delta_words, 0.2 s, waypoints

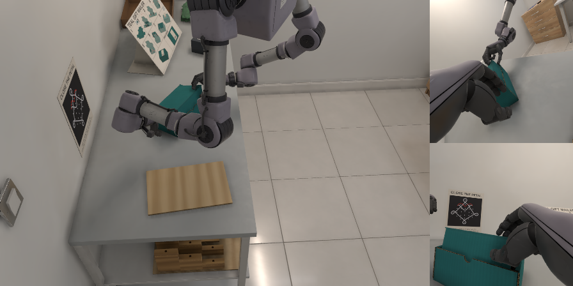R -84 983 1252, -75 55 -37, -66 -65 37, 32, tips 17 24 125, 22 70 126, 5 73 126, -11 41 65, -27 38 58. L -210 971 1010, 15 96 24, -50 28 -82, 32, tips 15 -23 124, 23 -70 125, 5 -70 125, -11 -40 66, -27 -38 59. Base. Camera 1110, -1 72 69, 100 2 0

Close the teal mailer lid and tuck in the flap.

R right 1 down 1 near 2 tipnear 2 cw 3 tipright 6 open 18t499489500i501511500m500511499r500500501l500500500 L down 1 open 1t500500500i500500500r500500501l500500500 B500500500
